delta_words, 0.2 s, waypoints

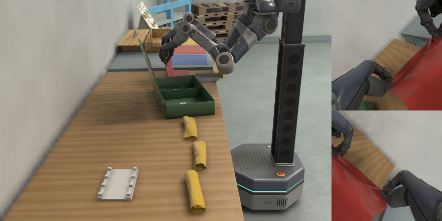R -8 565 2343, -12 99 -2, -98 -12 -14, 0, tips 16 42 124, 23 47 125, 7 51 126, -10 43 56, -22 42 51. L -20 581 2146, -13 99 3, 96 14 -24, 0, tips 19 -44 123, 27 -55 126, 8 -50 123, -10 -43 56, -22 -42 51. Base. Camera 1542, -1 38 92, 100 4 0

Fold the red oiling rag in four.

R down 10 tipaway 0t504532483i495485492m497483490r500500500l501499501 L left 10 down 10t500472484i493520491m497511493r499501500l501501501 B501500500
